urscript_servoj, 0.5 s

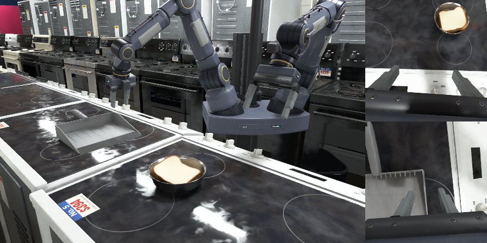R joints 36 9 -29 98 -23 55 89, 186 -611 97, -20 -16 -97, -65 76 0, 49. L joints -31 48 8 69 -18 47 -7, 568 -137 173, 32 -38 -87, -76 -65 0, 110. Torso joints 538. Camera 1295 -395 394, -94 4 -33, 4 100 -1
servoj([0.6212, 0.1501, -0.5003, 1.7045, -0.4081, 0.9631, 1.5484]) # right
rq_move(141) # right
servoj([-0.5334, 0.8304, 0.1327, 1.2072, -0.3229, 0.8211, -0.1267]) # left
rq_move(0) # left
set_torso([0.538])

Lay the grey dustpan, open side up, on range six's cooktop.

servoj([0.4810, -0.1203, -0.4056, 1.8350, -0.5687, 1.1836, 1.7391]) # right
servoj([-0.5339, 0.8323, 0.1326, 1.2046, -0.3229, 0.8219, -0.1267]) # left
